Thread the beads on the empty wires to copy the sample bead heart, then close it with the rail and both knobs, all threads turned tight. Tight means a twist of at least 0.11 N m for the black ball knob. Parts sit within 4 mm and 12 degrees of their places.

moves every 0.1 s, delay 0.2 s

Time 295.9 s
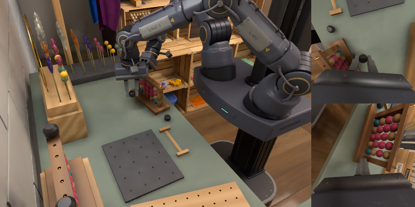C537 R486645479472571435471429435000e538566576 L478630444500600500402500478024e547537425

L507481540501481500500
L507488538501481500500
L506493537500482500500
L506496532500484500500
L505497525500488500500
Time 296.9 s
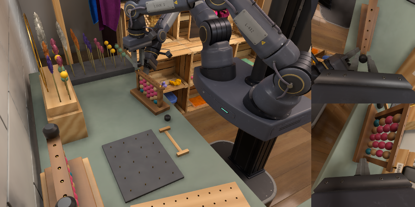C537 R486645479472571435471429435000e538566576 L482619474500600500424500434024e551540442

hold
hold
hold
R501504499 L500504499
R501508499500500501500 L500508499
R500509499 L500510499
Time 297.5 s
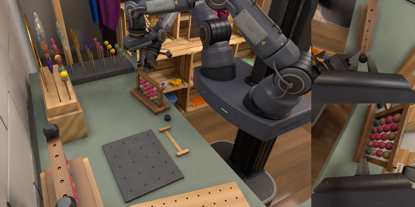C537 R486645479472571435471429435000e538566576 L482620474500600500424500435024e551540442

R501506499 L501509500
R501503499 L502505500
hold
L501500500
hold
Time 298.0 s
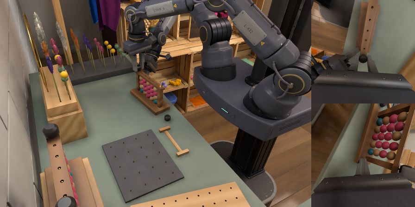C537 R485648479471570435472429436000e536567575 L482624474500600500424500435024e550541443

L501500500500504501500
R501503500 L501500500500522501500
R501504500 L501500500500543500500
L501500500500554500500
L501500500501557500500
L501500500501557500500
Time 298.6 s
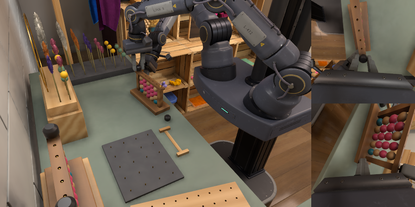C537 R485648479471570435472428436000e537567576 L482624474500600499402500479024e549541440

L501500500500556500500
L501500500500557500500
L501500500501558500500
L501500500501557500500
L501500500500556500500
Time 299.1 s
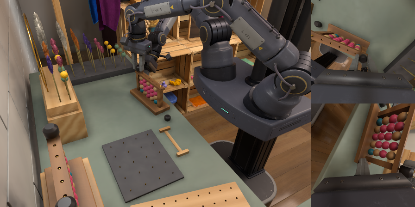C537 R485648479471570434472428436000e537567576 L482624474500600500431500572024e546542434

L501500500500557500500
L501500500500557500500
L501500500500557500500
L501500500500556500500
L501500500500558500500
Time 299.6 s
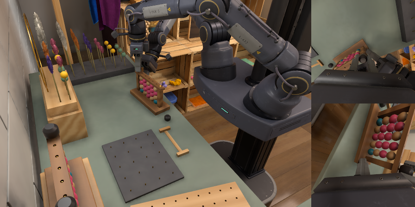C537 R485648479471570434472428436000e537567576 L482624474500600500523500597024e543544428

L501500500500556500500
L501500500500556500500e492508489
L501500500500556500500
L501500500500556500500
L501500500500556500500
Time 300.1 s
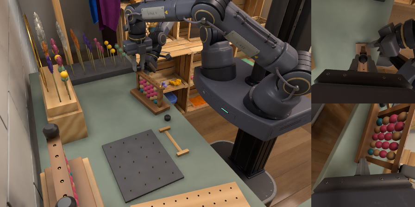C537 R485648479471570434472428436000e537567576 L482624474500600500595500530024e539547423

L501500500500556500500
L501500500500554500510
L501500500500534500509
L501500500500513500500
L501500500500502500500
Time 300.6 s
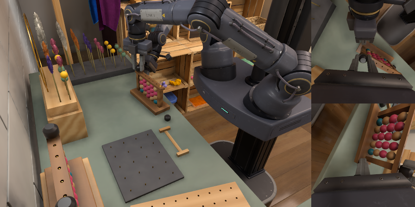C537 R485648479471570435472428436000e537567576 L482624474500600500584500445024e537550420

hold
hold
L501499499500496500500
L501499499500478500500
L501499499500457500500
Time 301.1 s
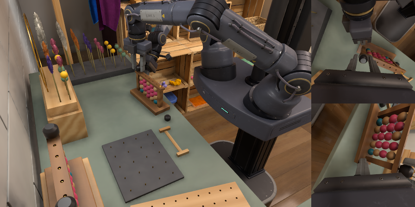C537 R485648479471570434472428436000e537567576 L482624474500600500584500445033e537550420

L501499499500445500500
L501499500500444500500
L501499500500443500500
L501499499500444500500e504496505
L501499499500444501500
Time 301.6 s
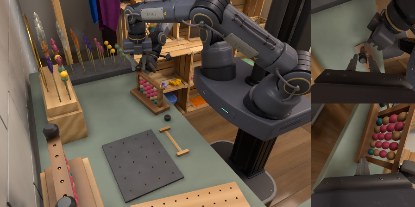C537 R485648479471570434472428436000e537567576 L482624474501600500595500531033e539547424

L501499499500443501500
L501499500500444500500
L501499500500443500500
L500499499500443500500
L501499500500444500500
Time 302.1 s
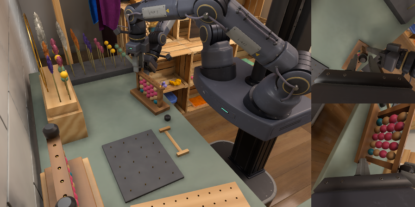C537 R485648479471570434472428436000e537567576 L482624474500600500524500597033e542544428

L501499500500444500500
L501499500500443501500
L500499499500443501500
L501499499500443500500
L501500499501445500500
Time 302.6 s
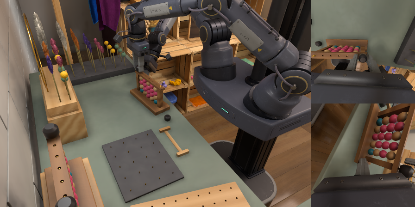C537 R485648479471570434472428436000e537567576 L482623474500600500430500571033e546542434

L501500499500444500500
L501499499500444500500
L501499500500444500500
L501499500500444501500
L501499500500447500500
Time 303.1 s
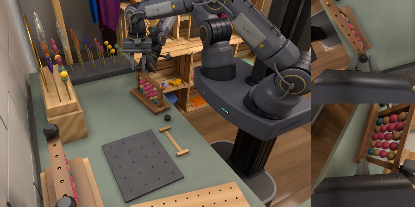C537 R485648479471570434472428436000e537567576 L482623474500600500402500479033e549541440

L501499499500466500500
L500500499500487500500
hold
L501500499500500500487
L501499499
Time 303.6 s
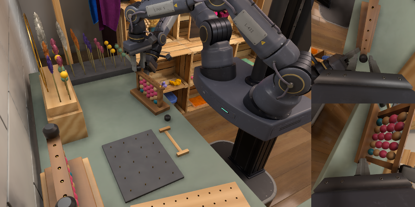C537 R485648479471570434472428436000e537567576 L482623474500600500425500434033e550541443

hold
hold
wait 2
L501500500500501500494
hold
hold
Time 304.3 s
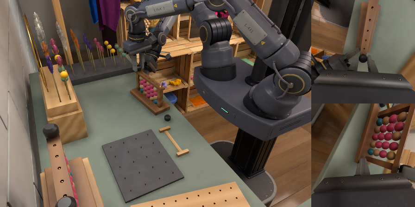C537 R485648479471570434472428436000e537567576 L482623474500600500425500434025e550541443

L501500500500522501500
L501500500500545501500e494499488
L501500500500556500500
L501500500500556500500
L501500500500556500500
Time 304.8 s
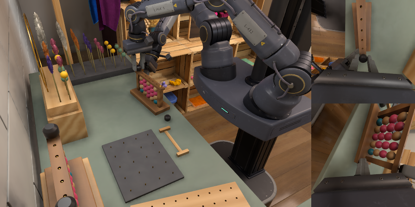C537 R485648479471570435472428436000e537567576 L482623474500600500405500470025e549541439

L501500500501556500500
L501500500501556499500
L501500500500557500500
L501500500500556500500
L501500500500556500500
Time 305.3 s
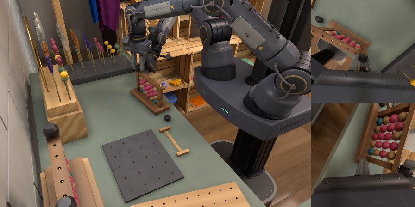C537 R485648479471570435472428436000e537567576 L482623474500600500424500565025e545542433

L501500500500556500500
L501500500500556500500
L501500500500557499500
L501500500500557499500
L501500500500556500500
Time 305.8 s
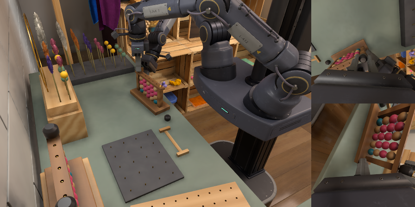C537 R485648479471570435472428436000e537567576 L482623474500600500515500599025e542544428

L501500500501556500500
L501500500501557500500
L501500500500556500500
L501500500500556500500e493509490
L501500500500556500500
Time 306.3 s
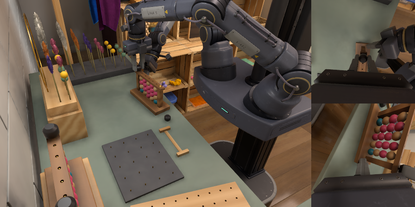C537 R485648479471570435472428436000e537567576 L482623474500600500592500540025e539547424

L501500500501557500500
L501500500500553500510
L501500500500534500508
L501500500500513500500
hold
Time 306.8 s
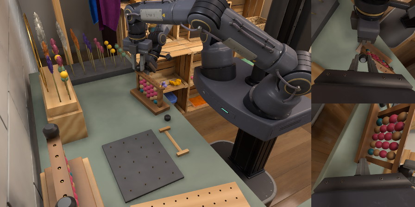C537 R485648479471570435472428436000e537567576 L482623474500600499586500448025e537550420

hold
hold
L501499499500496500500
L501499499500478500500
L501499499500457500500
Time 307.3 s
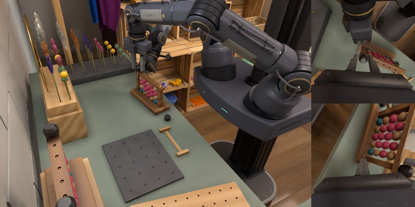C537 R485648479471570434472428436000e537567576 L482624474500600500583500444033e537550420

L501499500500446500500
L501499500500445500500
L501499500500444500500
L501499499500442501500
L501499499500443501500
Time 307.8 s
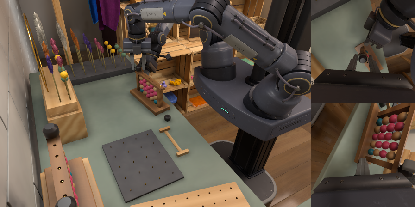C537 R485648479471570434472428436000e537567576 L482624474501600500598500520033e539547424

L501500499500443500500
L501500499500444500500e503498507
L501499499500444500500
L501499500501444500500
L500499500500444500500
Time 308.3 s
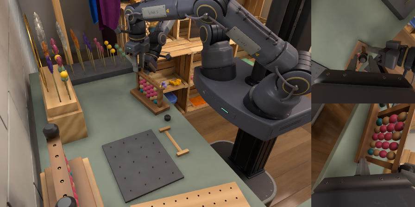C537 R485648479471570434472428436000e537567576 L482624474500600500534500594033e542544428

L500499499500443500500
L501500500500443500500
L501500499500444501500
L501500499500444500500
L501499499500444500500
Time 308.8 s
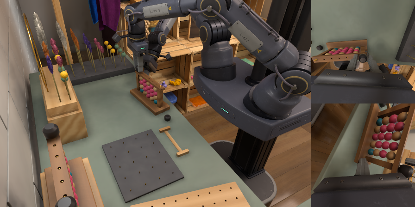C537 R485648479471570434472428436000e537567576 L482624474500600500438500578033e545542433

L501499500500443500500
L501499500500445500500
L501500499500443500500
L501500499500444501500
L501499499500447501500
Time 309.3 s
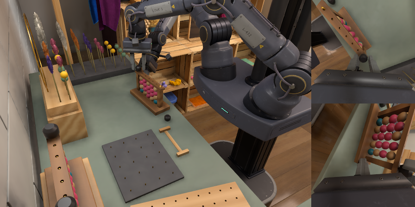C537 R485648479471570434472428436000e537567576 L482623474500600500401500490033e549541439

L501499500500467500500
hold
L500500500500498500500
L500499499500500500487
hold
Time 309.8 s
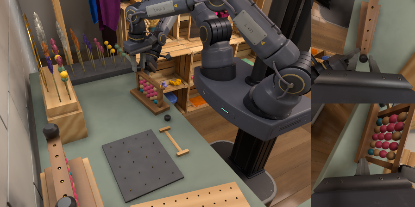C537 R485648479471570434472428436000e537567576 L482624474500600500424500435033e550541443

hold
hold
hold
hold
L501500500500500500495
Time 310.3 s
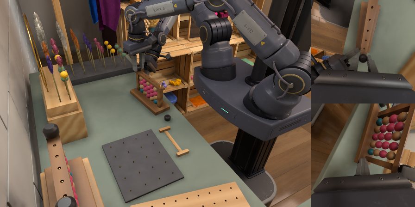C537 R485648479471570434472428436000e537567576 L482623474500600500424500435025e550541443

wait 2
L501500500500522500500
L501500500500545500500
L501500500500557500500
L501500500501557500500
L501500500501556500500
L501500500501556500500
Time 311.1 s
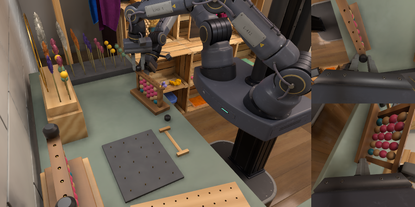C537 R485648479471570435472428436000e537567576 L482623474500600499400500500025e548541439

L501500500500557500500
L501500500500557500500e491504486
L501500500500556500500
L501500500501556500500
L501500500501557499500
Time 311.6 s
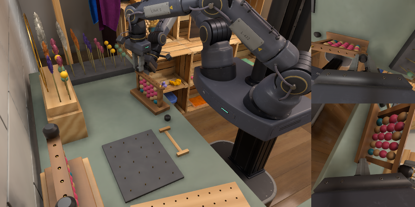C537 R485648479471570435472428436000e537567576 L482623474500600500446500584025e545542432

L501500500500556500500
L501500500500556500500
L501500500500556500500
L501500500500557500500
L501500500500557500500
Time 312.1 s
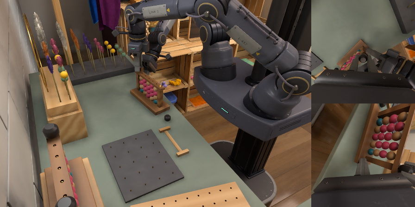C537 R485648479471570435472428436000e537567576 L482623474500600500543500590025e542545427

L501500500500556500500
L501500500500557500500
L501500500500556500500
L501500500500556500500
L501500500500557500500
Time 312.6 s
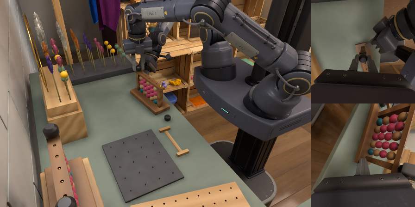C537 R485648479471570435472428436000e537567576 L482624474500600500599500512025e539547423

L501500500501553499510
L501500500501535500508
L501500500500513500500
hold
hold
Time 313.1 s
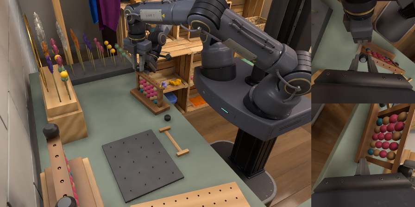C537 R485648479471570435472428436000e537567576 L482624474500600500583500444026e537550420

hold
L501499499500496500500
L501499499500478500500e500500501
L501499499500457500500
L501500499500447500500
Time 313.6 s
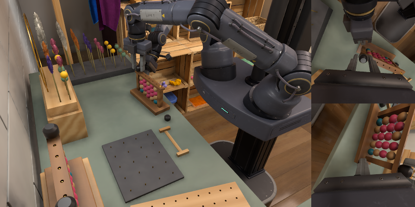C537 R485648479471570434472428436000e537567576 L482624474500600500589500455033e537550421

L501499500500444500500
L501499500500444501500
L501499499500443501500
L501499499500444500500
L501499500500444500500
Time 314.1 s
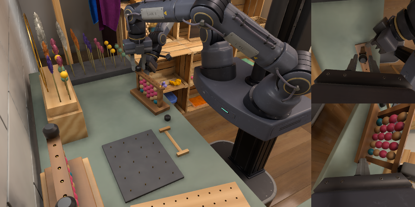C537 R485648479471570434472428436000e537567576 L482624474500600500587500549033e540546424

L501499500500443500500
L501500499500444500500
L501500499500443500500
L501499500500443500500
L501499500500444501500e505497507
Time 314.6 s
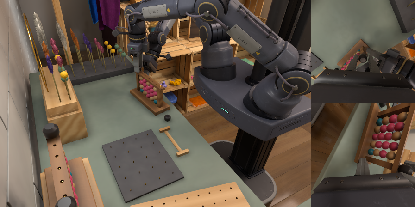C537 R485648479471570434472428436000e537567576 L482624474500600500504500600033e543543429

L500499499500444501500
L501500499500444500500
L501499500501444500500
L501500499500444500500
L501499499500444500500
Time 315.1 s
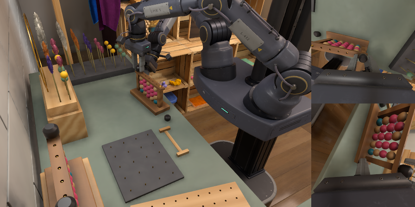C537 R485648479471570434472428436000e537567576 L482624474500600500418500557033e546542434

L501500499500443500500
L500499500500444501500
L501500500500444500500
L501500500500448500500
L501499499500467500500
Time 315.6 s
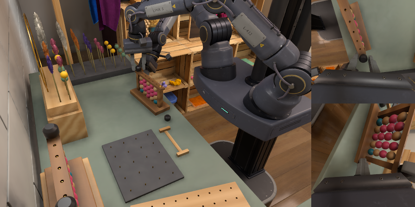C537 R485648479471570434472428436000e537567576 L482624474500600500409500460033e549541441

L500499499500486500500
hold
L501500499500500500488
hold
hold
hold
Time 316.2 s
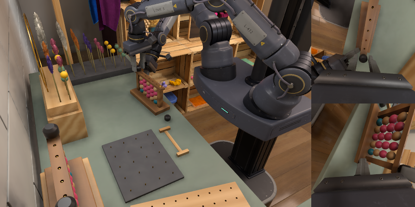C537 R485648479471570434472428436000e537567576 L482624474500600500425500434033e550541442

hold
hold
hold
L501499500500500501495
hold
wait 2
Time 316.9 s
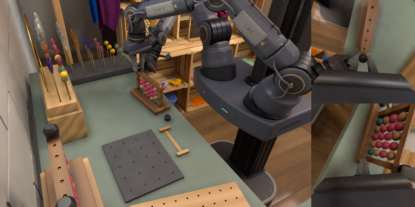C537 R485648479471570434472428436000e537567576 L482624474500600500424500434025e550541442

L501499500500523500500
L501499500500545500500
L501500500500556500500
L501500500501556500500
L501500500501557500500
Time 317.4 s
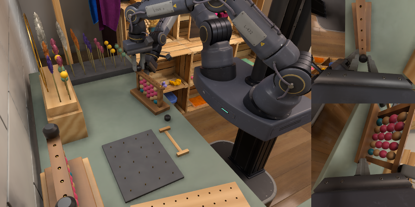C537 R485648479471570435472428436000e537567576 L482624474500600499405500469025e549541440

L501500500500556500500
L501499500500557500500
L501499500500557500500
L501499500500557500500
L501499500500557500500
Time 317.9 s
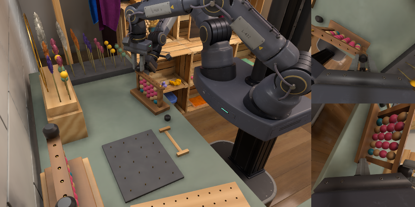C537 R485648479471570435472428436000e537567576 L482624474500600500424500564025e546542434

L501499500500555499500
L501499500500557499500
L501499500500557500500
L501500500501556500500e492506487
L501499500501556500500
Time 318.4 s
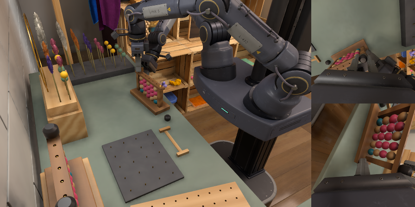C537 R485648479471570434472428436000e537567576 L482624474500600500515500599025e542544428

L501499500500557500500
L501499500500556500500
L501499500500556500500
L501500500500556500500
L501499500500557500500
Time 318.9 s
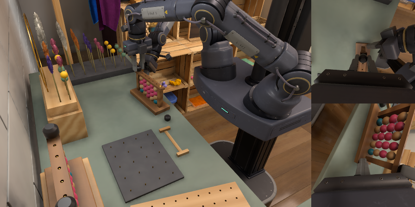C537 R485648479471570434472428436000e537567576 L482624474500600500591500541025e539547423

L501499500500556500500
L501499500500553500510
L501499500500535500508
hold
L501499500501502500500
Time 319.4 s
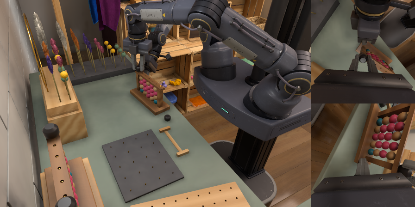C537 R485648479471570435472428436000e537567576 L482624474500600499585500448025e537550420

hold
hold
L501500499500496500500
L501500499500477500500
L501500499500457500500e502498505
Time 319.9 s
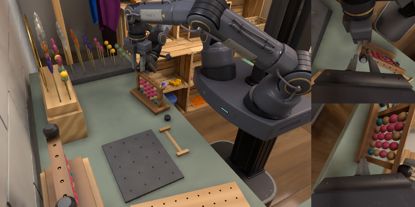C537 R485648479471570434472428436000e537567576 L482624474500600500583500444033e537550420

L501499500500446500500
L501499499500445500500
L501499500500443500500
L501499499500444500500
L501499499500443500500
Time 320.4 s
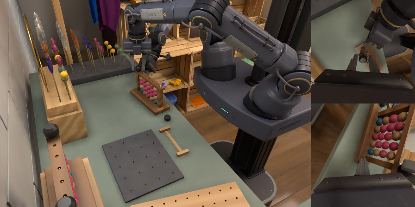C537 R485648479471570434472428436000e537567576 L482624474500600500598500520033e539547423

L501499499500444500500
L501500500500444500500
L501499500500443500500
L501499499500444500500
L501499499500444500500
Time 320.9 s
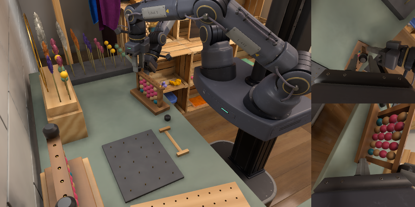C537 R485648479471570434472428436000e537567576 L482624474500600500533500594033e542544428

L501500500500444500500e504498508
L500500500500444500500
L500500499500444501500
L501499499500445501500
L501499499500444500500
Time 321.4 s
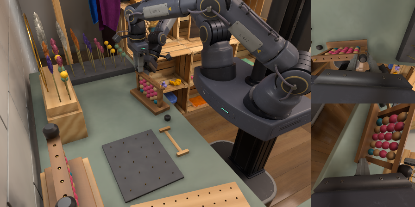C537 R485648479471570434472428436000e537567576 L482624474500600500438500578033e545542433

L501499500500444500500
L501500500500443500500
L501499499500444501500
L501500499500444500500
L501499499500447500500
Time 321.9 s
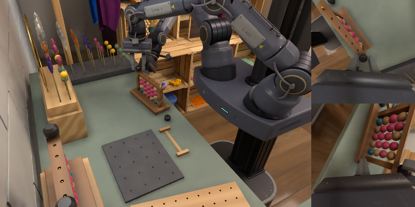C537 R485648479471570434472428436000e537567576 L482624474500600500401500490033e548541439

L501500500500467500500
L501499500500487501500
hold
L501499499500500500488
hold
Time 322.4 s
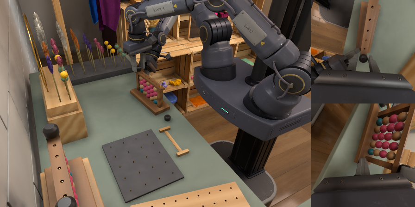C537 R485648479471570434472428436000e537567576 L482624474500600500424500435033e550541443

hold
hold
hold
hold
L501500500500500500494
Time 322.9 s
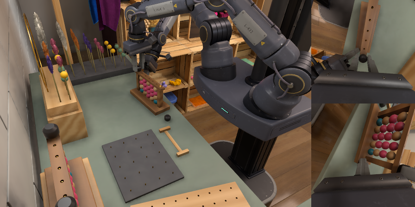C537 R485648479471570435472428436000e537567576 L482624474500600500424500435025e550541443

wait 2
L501500500500523500500
L501500500500545500500
L501500500501555500500
L501500500501556500500
L501500500501556500500
L501500500500556500500
